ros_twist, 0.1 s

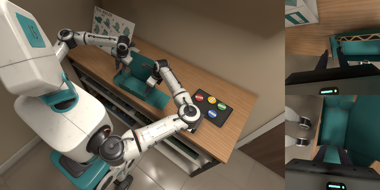R 505 -82 871, 0 27 -96, 100 3 1, 47. L 500 157 905, -1 26 -97, 3 -97 -26, 36. Base. Camera -5 -419 1701, 44 34 -83, 59 -81 -2

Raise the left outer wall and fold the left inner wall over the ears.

right_twist: {linear: {x: 0.000, y: 0.000, z: 0.000}, angular: {x: 0.00, y: 0.00, z: 0.00}}
right_gripper: {position: 0.048}
left_twist: {linear: {x: -0.007, y: 0.037, z: 0.106}, angular: {x: -0.68, y: -0.01, z: -0.01}}
left_gripper: {position: 0.036}
cmd_vel: {linear: {x: 0.000, y: 0.000}, angular: {z: 0.00}}
